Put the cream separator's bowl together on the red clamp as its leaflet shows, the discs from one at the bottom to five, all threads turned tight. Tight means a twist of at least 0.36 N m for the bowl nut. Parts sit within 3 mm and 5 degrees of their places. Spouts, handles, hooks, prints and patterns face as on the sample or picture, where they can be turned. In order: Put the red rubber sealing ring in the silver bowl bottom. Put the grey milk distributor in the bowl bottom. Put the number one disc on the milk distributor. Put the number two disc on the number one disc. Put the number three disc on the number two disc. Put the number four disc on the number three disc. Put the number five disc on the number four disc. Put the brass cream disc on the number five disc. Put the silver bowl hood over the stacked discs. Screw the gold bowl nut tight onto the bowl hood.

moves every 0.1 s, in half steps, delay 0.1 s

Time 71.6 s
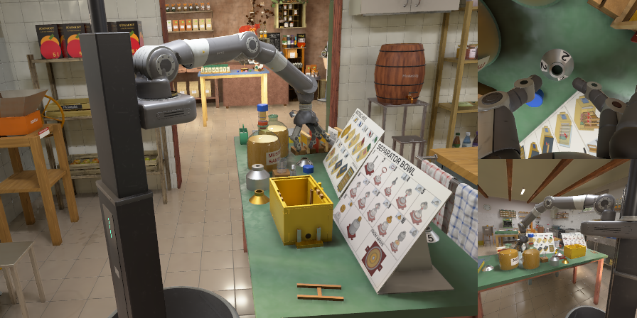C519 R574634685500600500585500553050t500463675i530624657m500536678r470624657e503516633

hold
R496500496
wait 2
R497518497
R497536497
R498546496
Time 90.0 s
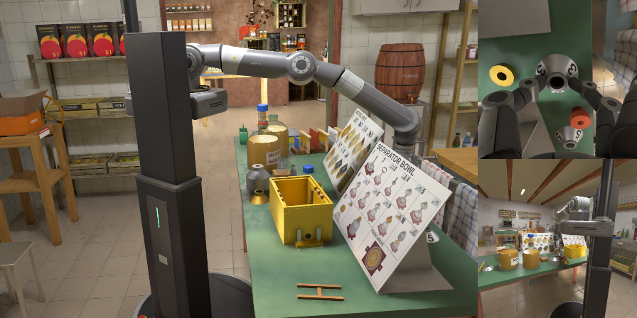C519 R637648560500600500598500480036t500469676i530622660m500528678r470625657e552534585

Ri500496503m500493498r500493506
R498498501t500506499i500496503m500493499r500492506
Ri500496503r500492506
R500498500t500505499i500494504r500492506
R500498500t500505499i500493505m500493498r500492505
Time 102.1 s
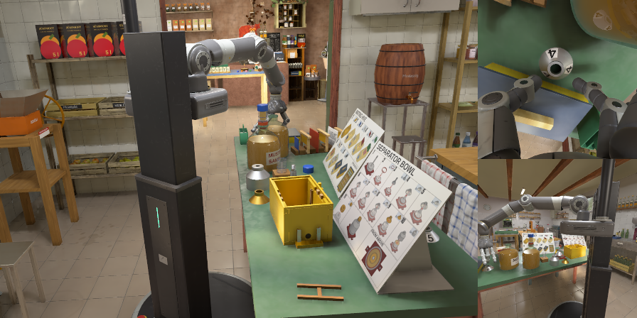C519 R547637760500600500408500462050t500462676i530625657m500536678r470625657e515523679

R503544501
R500542500
R502536499
R502520499
R500506500
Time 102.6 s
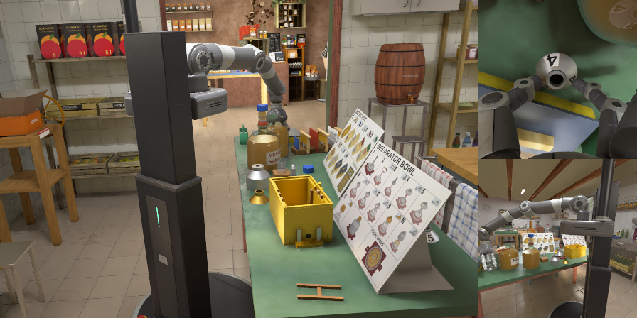C519 R547648760500600500408500462050t500462676i530625657m500536678r470625657e513533680

hold
R500500500
hold
Rt500504500m500496500
Rm500495500
Rt500505500
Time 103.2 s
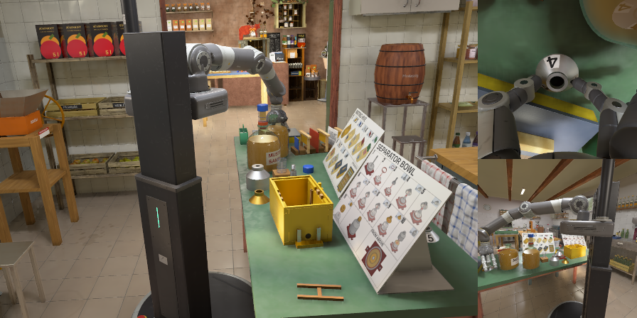C519 R547648760500600500408500462047t500464676i530625657m500534678r470625657e513533680

Rt500505500m500495500
Rt500505500m500495500
Rt500504500m500495500
Rt500504500m500495500
Rt500499500m500499500
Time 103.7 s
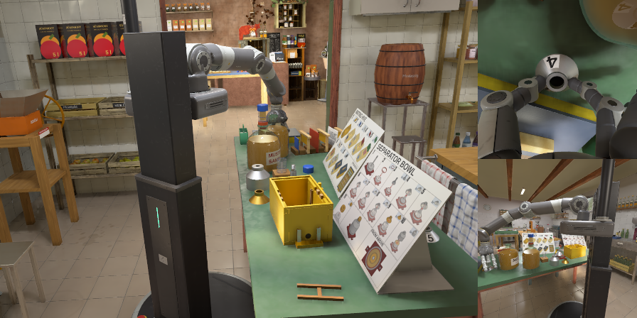C519 R547648760500600500408500462034t500470676i530625657m500527678r470625657e513533680

Rt500502499i500498502m500496498r500499501
Rt500504499i500493506m500493498r500496504
Rt500505499i500493506r500493506
Rt500505499i500492506r500493506
R500498500i500492506r500494505
R500498500t500505499i500492506r500495504
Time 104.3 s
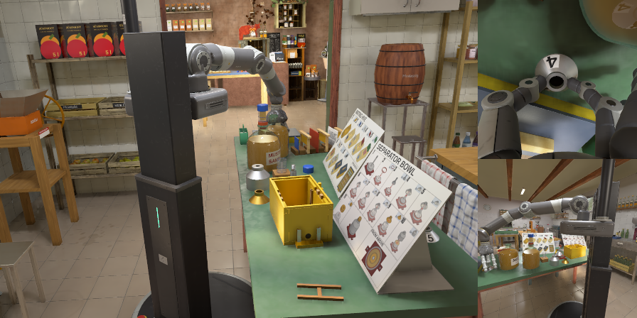C519 R547648760500600500408500462032t500471676i530615665m500526678r470617663e513533680

R500496500t500506499i500492505m500492498
Ri500493505m500491498r500496503
R500492500t500506498i500493504m500490497r500496503
R502480499t500507498i500492504r500495503
R505462497500504500500
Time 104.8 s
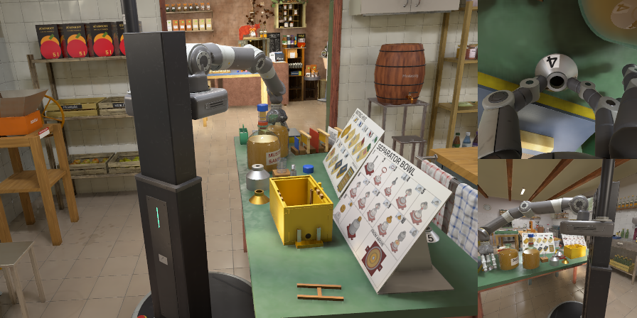C519 R547647760500600500408500462031t500472676i530605672m500525678r470612668e513532680

R516438491500516500500i500494503m500490497r500497502
R525420484500530500500i500494503r500494504
R530416476500536500500
R531422469498536501500r500497502
R530430463498536501500
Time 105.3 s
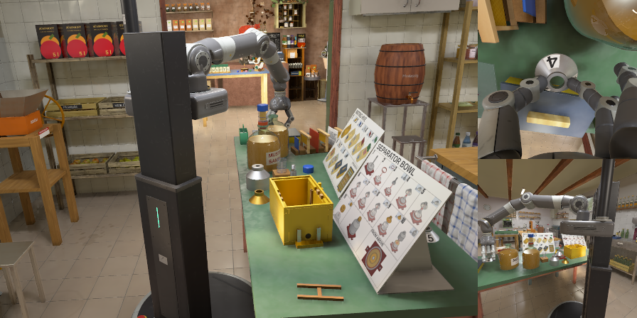C519 R554626755501600500401501487031t500472675i530595676m500525678r470604673e518511675

R529434458498538501500
R529436454499536503500
R529440449500536500500
R527444446500536500500
R525446442498536501500
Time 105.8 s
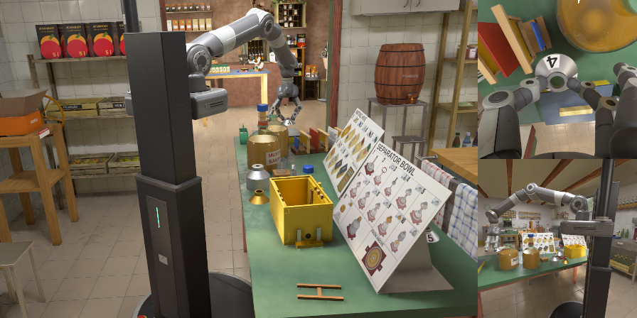C519 R561610744501600501402500519031t500472675i530595676m500525678r470605672e521495667

R524448436498538501500
R522452433498538501500
R523456427498536501500
R521458424498536501500
R520460420500536500500
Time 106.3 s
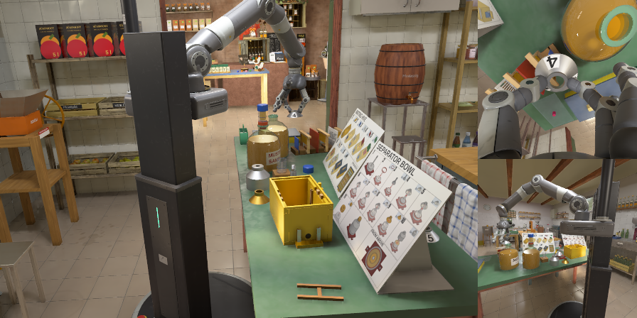C519 R569596723500600500417500556031t500472675i530595676m500525678r470605672e522475652

R518464417500536500500
R515468409499536503500
R515470404499536503500
R513474401498536501500
R510478398498536501500
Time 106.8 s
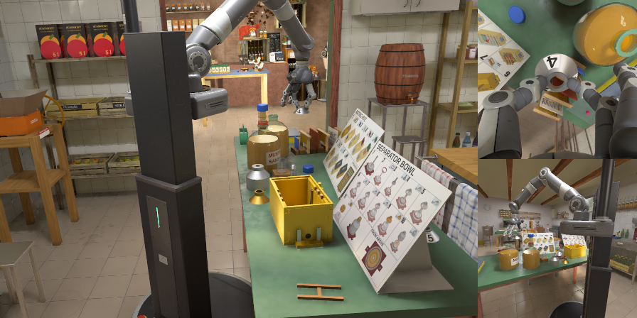C519 R573587697500600501442500581031t500472675i530595676m500525678r470605672e519460637

R506482396498536501500
R505486394498534501500
R502492393498532501500
R499496393500530500500
R495500393500528500500
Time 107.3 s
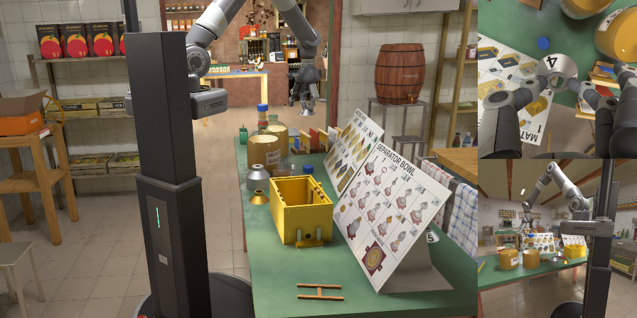C519 R574584670500600500469500595031t500472675i530595676m500525678r470605672e514451626

R493504394498528501500
R491508393498526501500
R489512394498524501500
R484516397498524501500
R481518396500524500500
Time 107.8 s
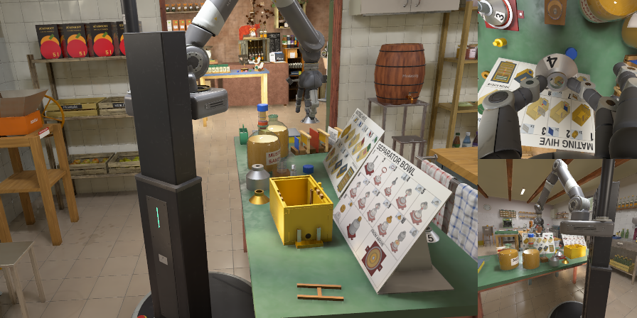C519 R571587638500600500496500600031t500472675i530595676m500525678r470605672e509444613

R477524398500520500500
R474526400498520501500
R469530403498518501500
R466536407498516501500
R461542410500516500500
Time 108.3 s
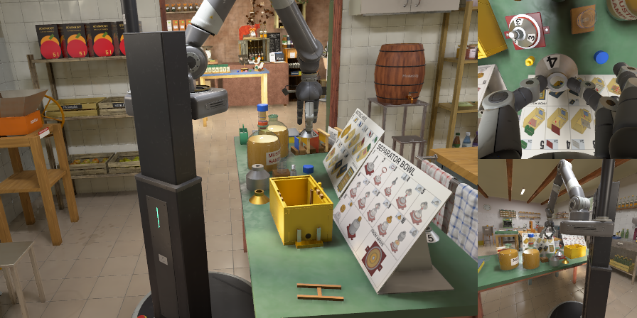C519 R564594613500600500513500599030t500472675i530595676m500525678r470605672e508443605

R457544414500514500500
R450548423498510501500
R446552436497508499500
R453548457499506498500
R466536476500504500500
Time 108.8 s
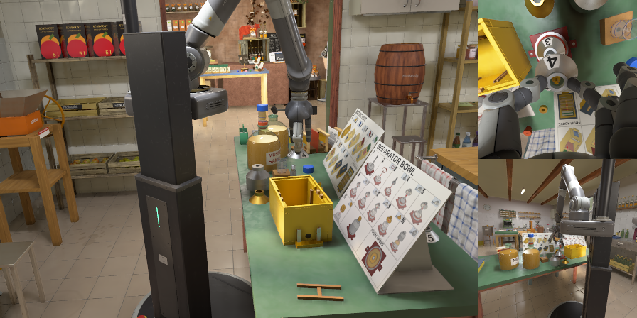C519 R551607592500600500524500597030t500472675i530595676m500525678r470605672e513446595

R481520490
R495506498
hold
hold
R499506498503498498500
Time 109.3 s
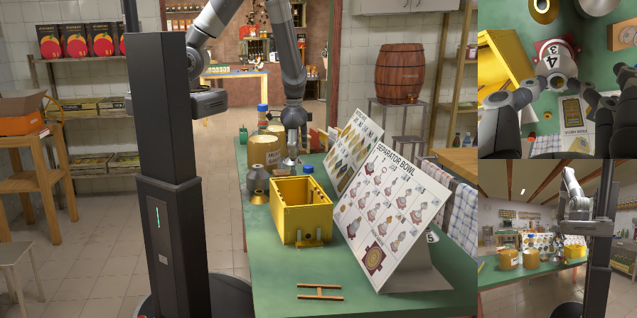C519 R548611590500600500525500597030t500472675i530595676m500525678r470605672e516448592

R498518497505496497500
R496540497503498498500
R499556498
R501554502
R501542502501500497500
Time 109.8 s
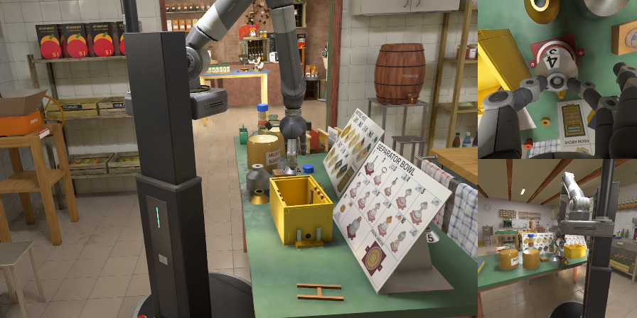C519 R547622589501600503524497597030t500472675i530595676m500525678r470605672e524457588

R499538498
R499540498
R500534500
R500522500
R500510500
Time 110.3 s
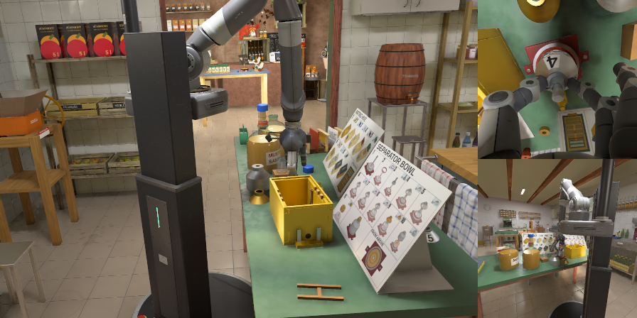C519 R547631589502600503524497597030t500472675i530595676m500525678r470605672e531464586

hold
hold
Rt500503499m500495498
Rt500501500m500499500
Rt500498500m500502500
Rt500497500m500503500
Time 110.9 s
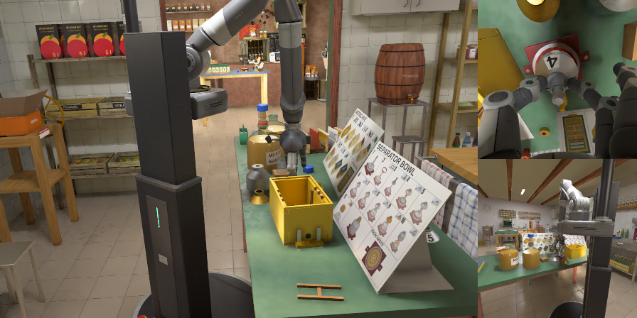C519 R547632589502600503524497597033t500471676i530595676m500527678r470605672e532465586

Rt500496500m500504500
Rt500492500i500508496m500508500r500506496
Ri500517491r500510493
Ri500517490r500514490
Ri500516489r500513490
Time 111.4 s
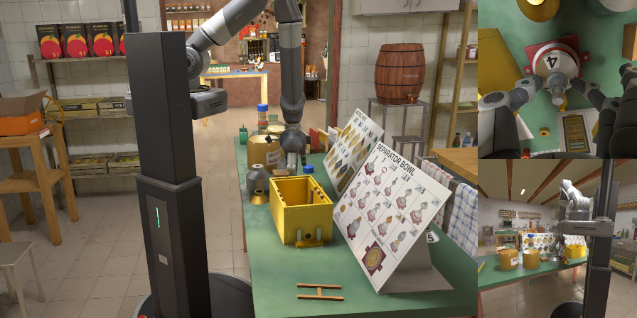C519 R547632589502600503524497597048t500464676i530607670m500534678r470612668e532465586

Ri500514489
R500490500i500511492r500506495
R500472500i500507495
R500450500
R500434500r500502498
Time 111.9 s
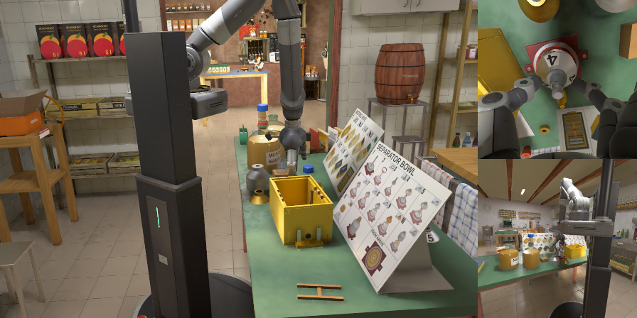C519 R547626589503600503524497597050t500462676i530624658m500535678r470623659e527460587

R502434503500508500500i500501499
R510448510501518502500
R520462519499526503500r500503497
R529466527498534501500
R535466533500538500500
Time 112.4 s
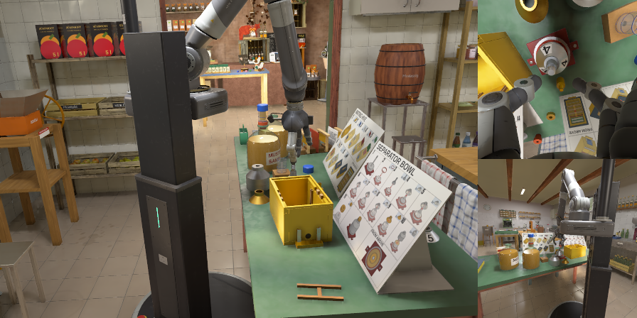C519 R550613592502600502539497592050t500462676i530623659m500535678r470622659e518451590

R538466536500536500500
R542466538498536501500
R544468542499536503500
R548468544501538502500
R548468544500538500500
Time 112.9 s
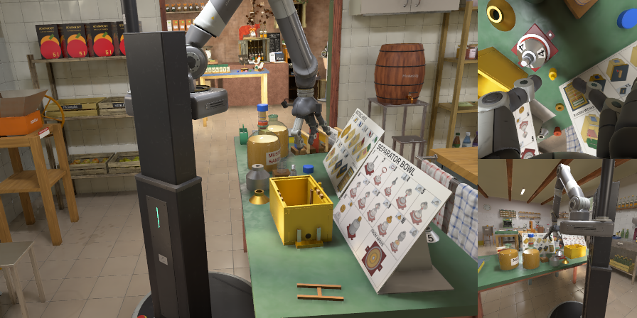C519 R562604603502600501569498572050t500462676i530623658m500535678r470622659e514447604

R549468546500536500500
R552468549500536500500
R552468549500536500500
R552468549500536500500
R552468549500536500500
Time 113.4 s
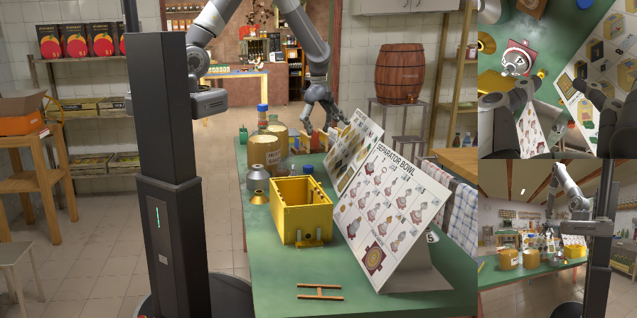C519 R577593617502600500592498539050t500462676i530623658m500535678r470622659e513448618

R553468550500536500500
R553470550500536500500
R553470550500538500500
R552470549500538500500
R552472549500536500500
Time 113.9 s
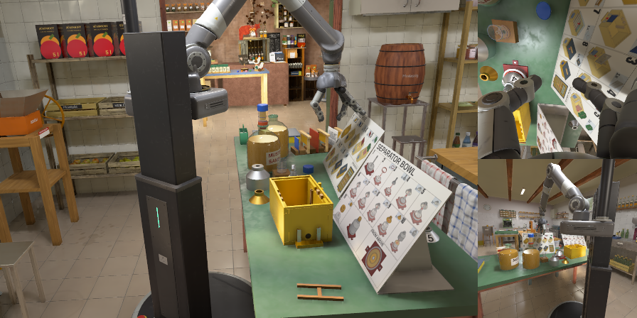C519 R592585631501600499600499503050t500462676i530623658m500535678r470622659e515453628

R552472549500536500500
R551474547502536499500
R550476548502536499500
R549476546500536500500
R548478544500536500500
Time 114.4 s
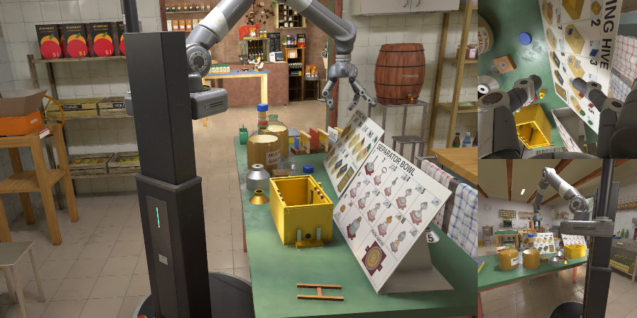C519 R605578644500600499596500471050t500462676i530623658m500535678r470622659e519459635

R546480541502536499500
R543484540502536499500
R541486537500536500500
R536490535500536500500
R533494530502536499500
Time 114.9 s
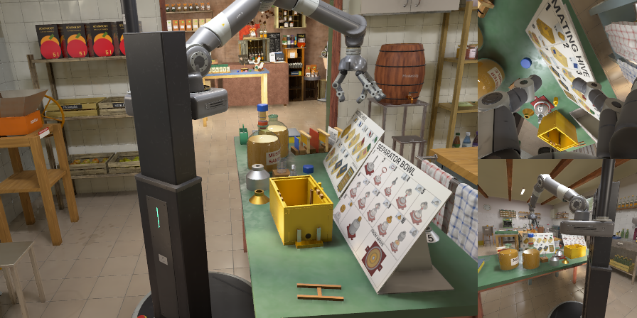C519 R617573655499600499580500439050t500462676i530623658m500535678r470622659e525470642

R524496523501532497500
R517500514501524497500
R508504509502514499500
R504502503500506500500
R502500499500502500500
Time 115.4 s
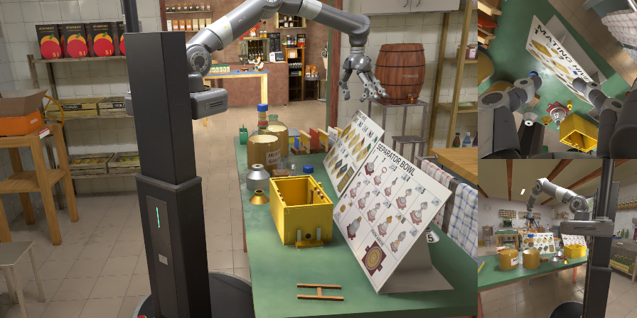C519 R622573660500600500563500422050t500462676i530623658m500535678r470622659e529477645

hold
hold
B500500503
B500500511
B500500523
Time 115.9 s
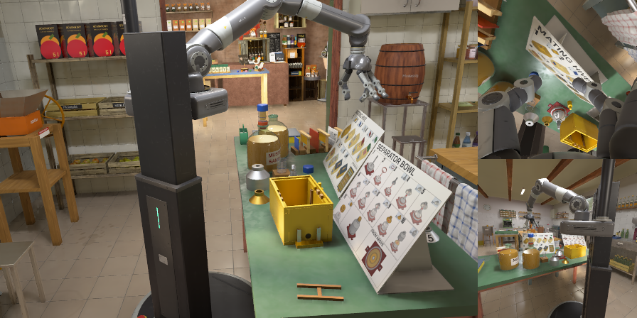C519 R622573662500600500564500423050t500462676i530623658m500535678r470622659e528477646

R497500504 B500500535
B499500545
B499500554
R498498501 B500500563
B500500569
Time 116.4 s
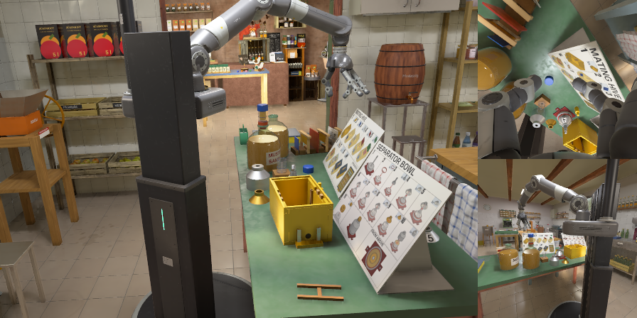C519 R608573689500600500575500434050t500462676i530623658m500535678r470622659e519477657

B499500572
B499500575
B499500576
B499500574
B499500571
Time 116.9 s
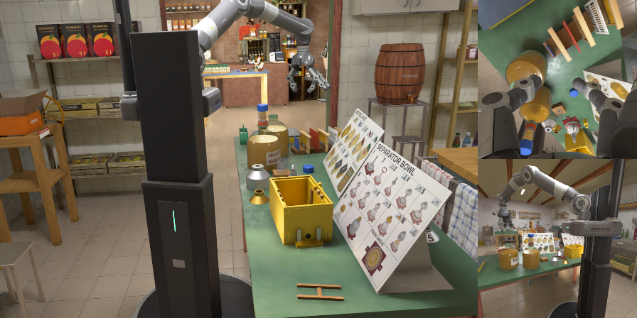C519 R569573734500600500592500461050t500462676i530623658m500535678r470622659e493477677

B499500565
B499501557
B499501549
B498501540
R502500498 B499501529
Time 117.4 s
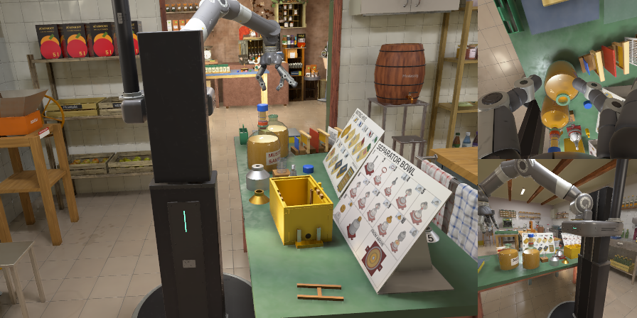C519 R538573755500600500598500480050t500462676i530623658m500535678r470622659e476477684

B499501518
R504500499 B497501507
B490501502
B479501502
B466500506
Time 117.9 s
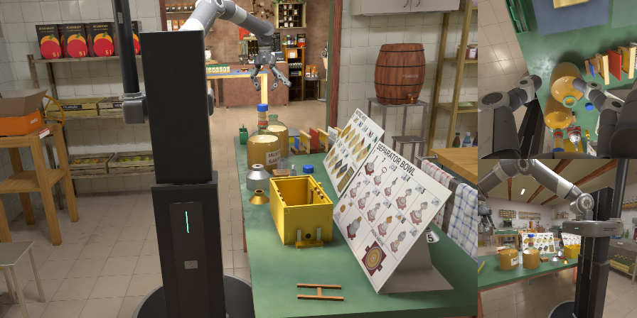C519 R535573753500600499598500482050t500462676i530623658m500535678r470622659e473477680

B456500511
B448499511
B442499511
B440498509
B440498507
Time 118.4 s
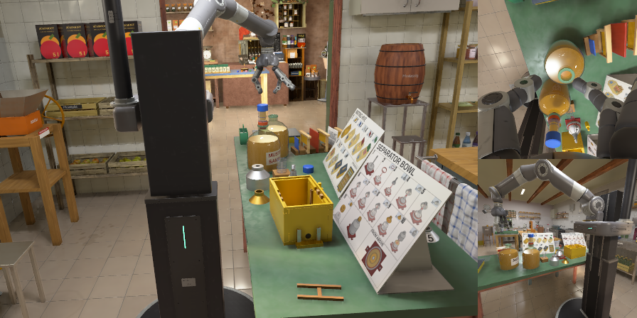C519 R534573724500600500599500483050t500462676i530623658m500535678r470622659e473477651

B441498505
B446498504
B455498503
B465498501
B476498500
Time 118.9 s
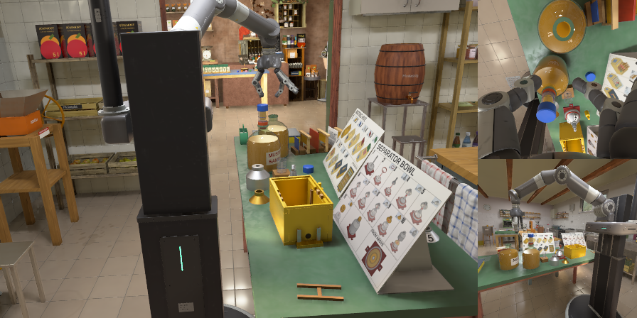C519 R534573697500600500599500484050t500462676i530623658m500535678r470622659e473477624

B488498498
B498498494
B501498488
B501498481
R503498496 B501498472
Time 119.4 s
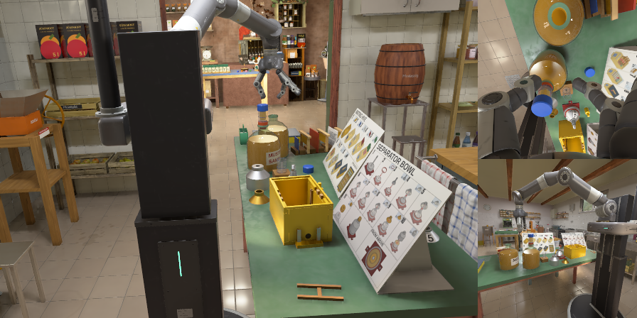C519 R536573693500600500598500482050t500462676i530623658m500535678r470622659e474477621

B501498464
B501498457
R502502500 B500498452
B500498446
B500498440
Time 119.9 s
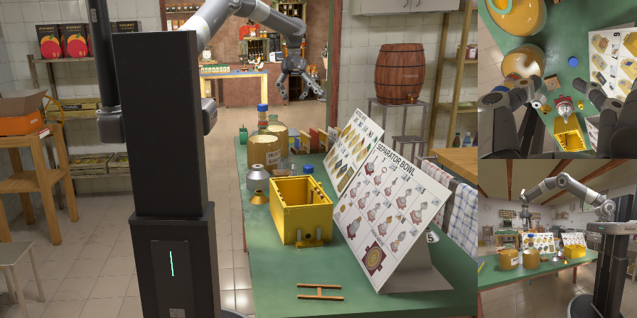C519 R566573674500600500594500465050t500462676i530623658m500535678r470622659e492477615

R502500498 B499498435
B499498430
B499498426
B499498423
B499498422
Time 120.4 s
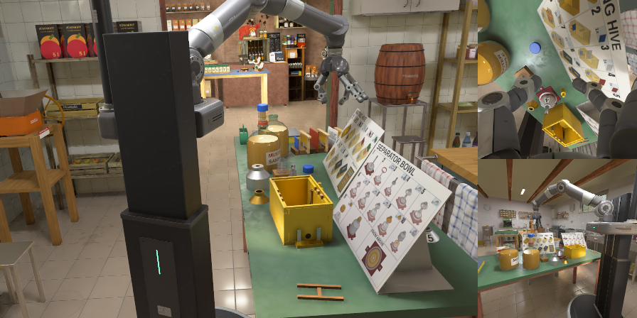C519 R603573637500600500580500441050t500462676i530623658m500535678r470622659e515477600

B499498420
B499498420
B499498420
B499498422
B499498424
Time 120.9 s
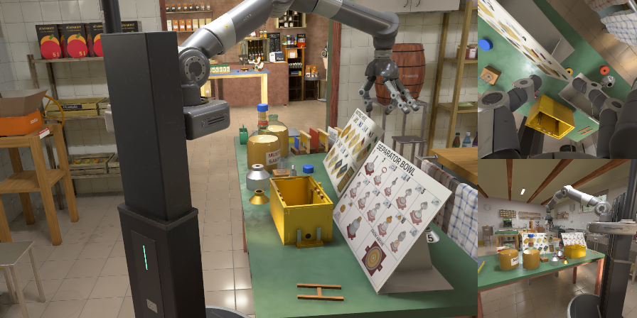C519 R628573591500600500561500421050t500462676i530623658m500535678r470622659e532477582

B499498427
B499498431
B499498435
B499498441
B499498448
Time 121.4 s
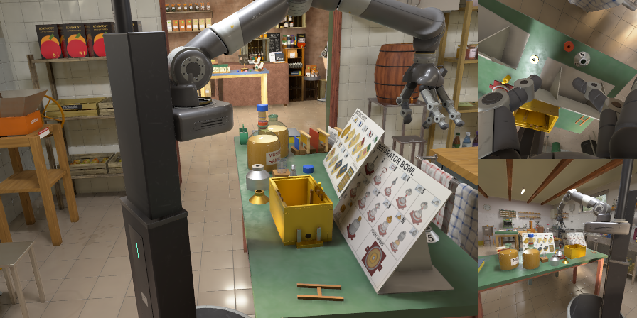C519 R639573541500600500537500407050t500462676i530623658m500535678r470622659e544477557

B498498454
B498498461
R498498503 B498497468
B498497476
R502500504 B498497484
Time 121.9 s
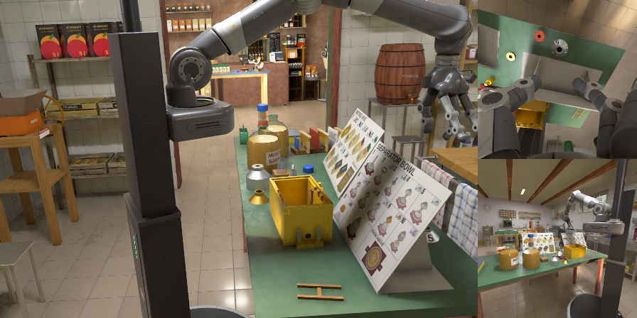C519 R639573511500600500522500402050t500462676i530623658m500535678r470622659e548477540

R501500503 B498497492
hold
hold
hold
R500500500
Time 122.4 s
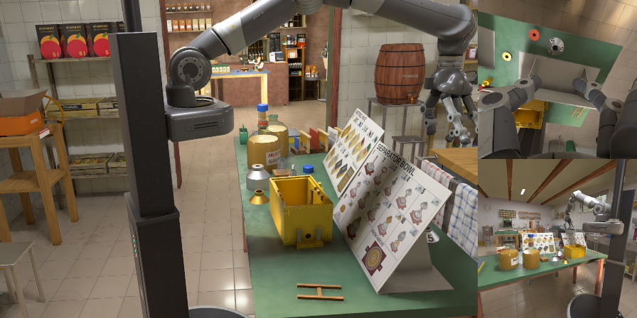C519 R638573508500600500520500402050t500462676i530623658m500535678r470622659e548477539

hold
hold
R497508515 B500500500
R493522529
R493550529
R496574521
